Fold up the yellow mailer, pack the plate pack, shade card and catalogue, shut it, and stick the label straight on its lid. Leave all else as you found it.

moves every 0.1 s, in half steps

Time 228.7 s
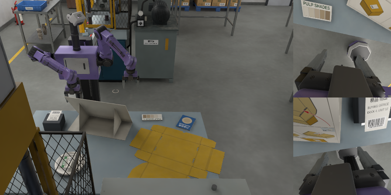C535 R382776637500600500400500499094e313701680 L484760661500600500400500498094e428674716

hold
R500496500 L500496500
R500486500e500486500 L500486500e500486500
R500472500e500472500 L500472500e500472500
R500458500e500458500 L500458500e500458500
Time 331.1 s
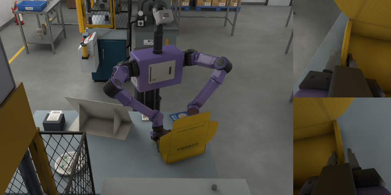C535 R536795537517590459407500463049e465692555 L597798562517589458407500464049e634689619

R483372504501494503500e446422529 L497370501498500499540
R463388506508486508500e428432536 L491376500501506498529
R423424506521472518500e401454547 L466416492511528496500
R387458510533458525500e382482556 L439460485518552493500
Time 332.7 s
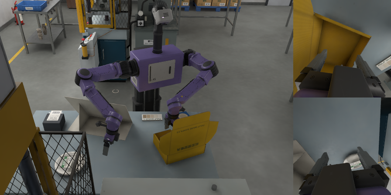C535 R454776517477597498480493402094e419693581 L551775553500600501449500586094e610690606

R370510427503462523500
R371508425501462522500e503512493
R371508425501460522500 L502502501500500500500
R369510424501460522500 L500502500
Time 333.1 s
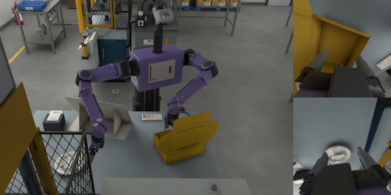C535 R431778504466594493505494400094e420694580 L552775554500600501449499586094e609690606

R370510422501460522500
R370508422501462522500
R372506423501462522500
R379506426500462520500
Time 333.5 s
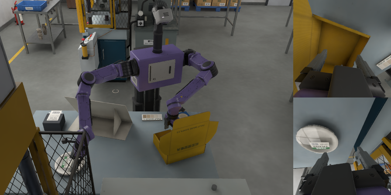C535 R408779490456589485529499404094e425695575 L551776553500600501450499586094e609691606

R417504449500472515500
R459502474
hold
hold
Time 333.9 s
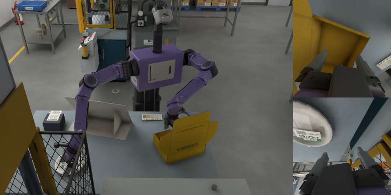C535 R400780485454587481538500407094e428696571 L551776553500600501449499586094e609691606

hold
hold
hold
R497500503
R496498505 L501498503
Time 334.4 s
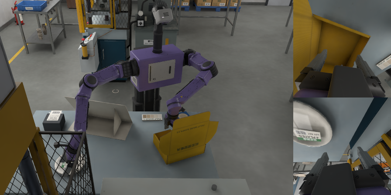C535 R400780485454587481538500407094e428696571 L551776553500600501449499586094e609691606

hold
hold
hold
hold
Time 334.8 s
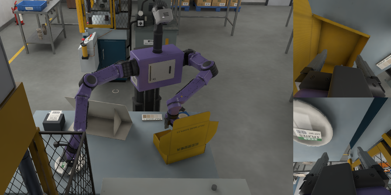C535 R399780485454587481538500407094e428696572 L552775554500600501449499586094e609690606

B500500497
B500500486
B500500468
R497500503 L496500500 B500500452
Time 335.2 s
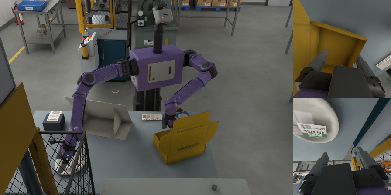C535 R389779493452586484532500405094e424696576 L545775552500600501455499589094e607690603

R492502503 B500500447
B500500454
B500500471
R506496500500500500500
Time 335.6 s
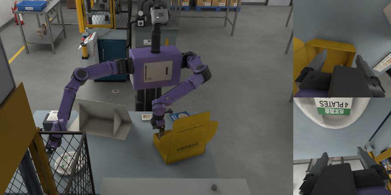C535 R368780511451587489521500402094e412696591 L530775551501600501465499594094e597690592

R511496496 L510500500
hold
R502500499 L502500500
hold
